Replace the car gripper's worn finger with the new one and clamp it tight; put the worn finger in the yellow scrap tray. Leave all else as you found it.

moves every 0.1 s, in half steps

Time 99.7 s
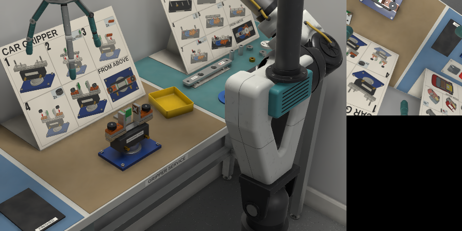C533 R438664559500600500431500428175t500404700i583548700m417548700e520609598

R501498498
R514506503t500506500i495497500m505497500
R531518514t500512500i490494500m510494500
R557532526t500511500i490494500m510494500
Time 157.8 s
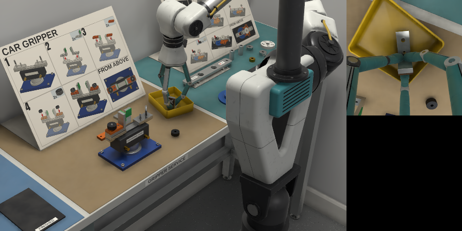C533 R503739626500600500559500420005t500492698i507502697m490507700e583630653

hold
hold
Rt500502499i498500499m504496498
Rt500499500i500500501m500499500
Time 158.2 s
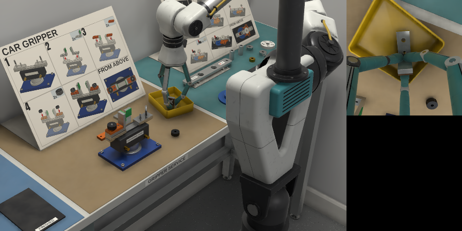C533 R503739626500600500559500420006t500492698i507502697m490507700e583630653

Ri501501500m499500500
Rt500498500i501501500m499501500
Rt500498500i502502500m499501500
Rt500497500i503502500m498501500
Rt500491501i508506501m493503500
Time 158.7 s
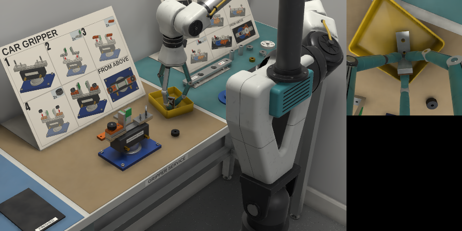C533 R503739626500600500559500420014t500488699i510504698m486509700e583630653

Rt500490500i509507501
Rt500492500i507506501
Rt500497500
Rt500499501
Ri501501501
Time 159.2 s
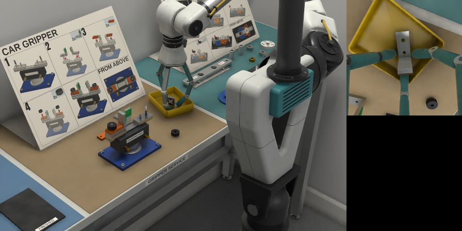C533 R503739626500600500559500420031t500478700i519511699m481511700e583630653

R501484498m500500499
R501460498
R498432495500498500500
R494410493500494500500e523462485
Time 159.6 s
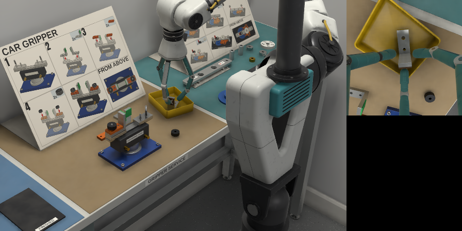C533 R503732626500600500560500420032t500478700i520511700m481511699e584628653

R478412485500476500500
R452430475500450500500
R425456461501422498500e427492490
R403480451501398498500e399506490
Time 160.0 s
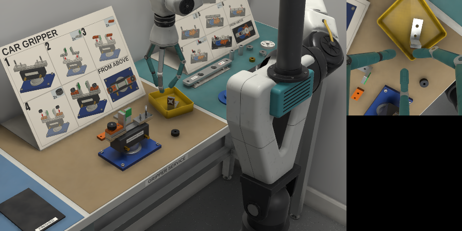C533 R495721622500600500581500442032t500478700i520511700m481511699e580623650

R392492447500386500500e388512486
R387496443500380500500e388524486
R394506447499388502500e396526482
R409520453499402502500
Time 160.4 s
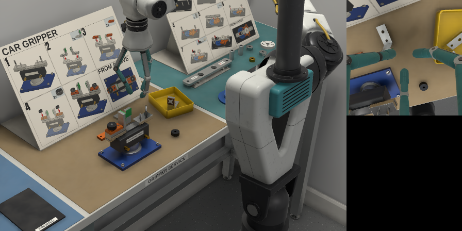C533 R476722613501600500600499505032t500478700i520511700m481511699e560626647

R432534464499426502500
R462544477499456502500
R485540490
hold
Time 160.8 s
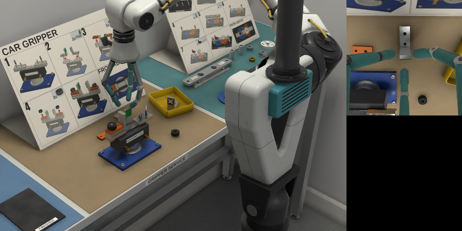C533 R469729609500600500595500531032t500478700i520511700m481511699e551632645

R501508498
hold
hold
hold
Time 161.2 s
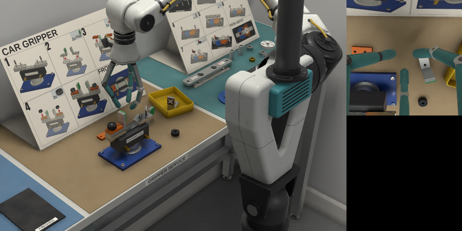C533 R469729610500600500595500531032t500478700i520511700m481511699e551632646

R508498496500526500500
R518498498500554500500e513488500
R528498500500586500500e518478498
R534498500500608500500e527468497
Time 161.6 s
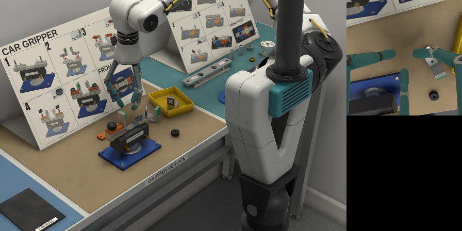C533 R472729610500600500600500498032t500478700i520511700m481511699e552630646

R539498500500620500500e529470498
R540498500501626498500e529468496
R540498500501628498500e529470496
R539498500501628498500e530466494
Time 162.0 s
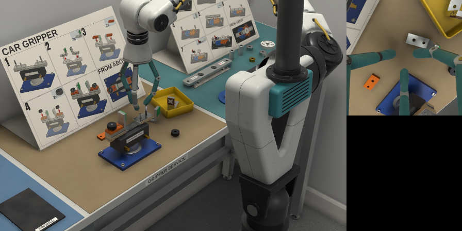C533 R478729610500600500579500439032t500478700i520511700m481511699e557624645

R539498500500622500500e528470493
R536498501500614500500e526470493
R530498499500596500500
R522498500501574498500
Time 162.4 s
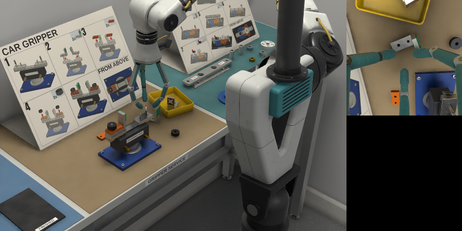C533 R484729611500600500524500403032t500478700i520511700m481511699e562619643

R514498497501544498500
R505498498500522500500
hold
hold
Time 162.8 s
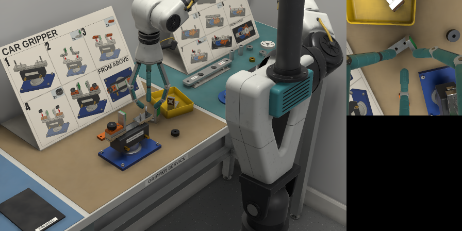C533 R486729611500600500504500400032t500478700i520511700m481511699e563618643

hold
R518506498501492498500t500502500i498499500m501499500
R535516498501488498500t500505499i494497499m505497499
R537534499500488500500t500501500i499499500m501499500
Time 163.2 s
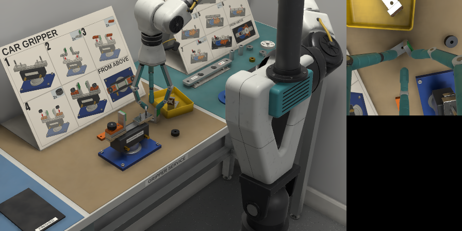C533 R489731611500600500508500400025t500481699i516509699m484509699e564618644

R524548498e506520513
R510550497500496500500
R501542496
R500524496
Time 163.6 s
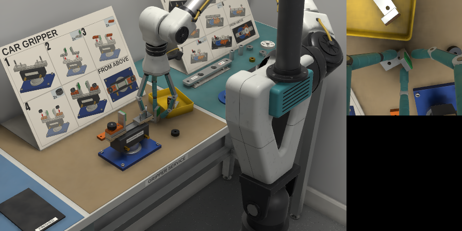C533 R491739611500600500510500401028t500480700i518510700m482510699e564621646

R501510498
hold
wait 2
Rt500503500i497499500m502499500
Rt500505500i495498500m504498500
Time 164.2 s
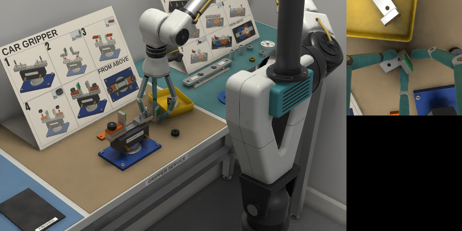C533 R491740611500600500510500401027t500480700i517510700m483510699e563622646

Rt500506500i495498500
Rt500505500i496497500m504498500
Rt500505500i496497500m503498500
Rt500506500i496497500m503498501
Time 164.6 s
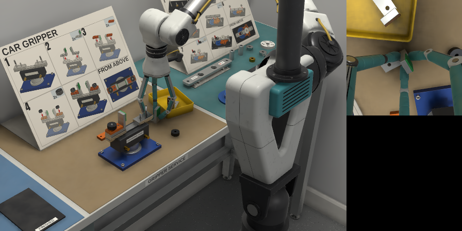C533 R491740611500600500510500401014t500488700i512507700m488507699e563622646

Rt500501500i499500500m504498501
Rm505498500
Rm506497499
Ri499499499m506497499
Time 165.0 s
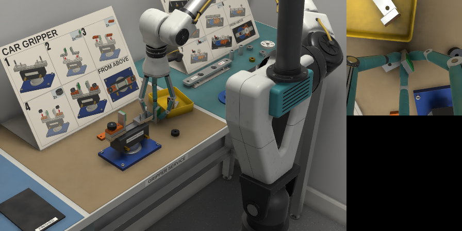C533 R491740611500600500510500401011t500489700i512507700m491504700e563622646

Rm506497499
Rt500502499i497498499m502500499
Rt500506498i491496497m506497497
Rt500510497i486493495m511495495
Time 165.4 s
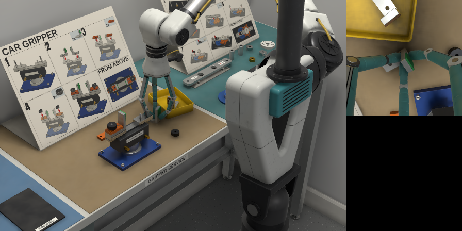C533 R491740611500600500510500401008t500490699i513507700m494503699e563622646

R500496496t500509497i486492494m512494495
R500490496i486492494
R499480497
R501466498
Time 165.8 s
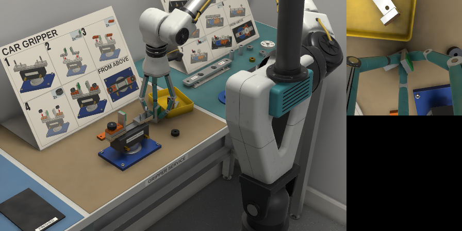C533 R491739611500600500510500401004t500493698i511506699m495501699e564622646

R501460498i487492495m512496495
R499466497
hold
hold
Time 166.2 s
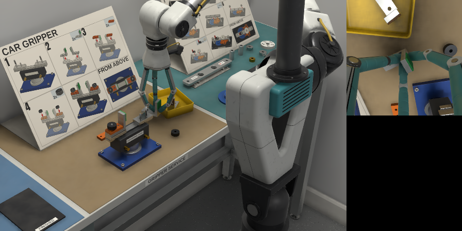C533 R491734611500600500510500401004t500493698i511506699m495501699e566620645

hold
R501498496
hold
R501484496500508500500
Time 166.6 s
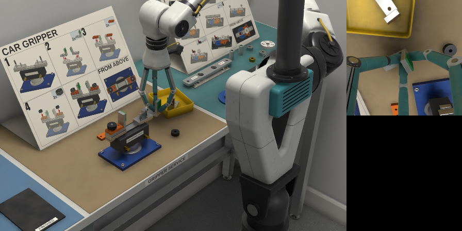C533 R491734611500600500510500401004t500493698i511506699m495501699e566620645

R499458497500520500500e514478490
R499426497500540500500e524460481
R499400497500560500500e532444471
R500388494500578500500e532438465
